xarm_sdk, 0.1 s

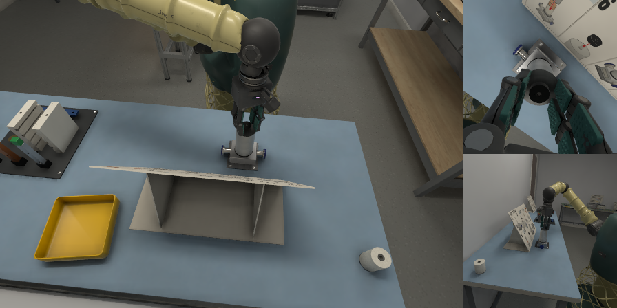R 580 -238 1023, 0 -1 -100, 5 -100 1, 37. Base. Camera 969 -422 1504, -52 19 -83, 31 95 3
arm.set_servo_cartesian([580.2, -237.5, 1022.6, 179.6, 0.2, 2.7])
arm.set_gripper_position(278)
base.move(0.0, 0.0, 0.0)

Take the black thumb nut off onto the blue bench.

arm.set_servo_cartesian([580.6, -237.0, 1023.4, 179.7, 0.2, -25.1])
base.move(0.3, 0.0, 0.0)
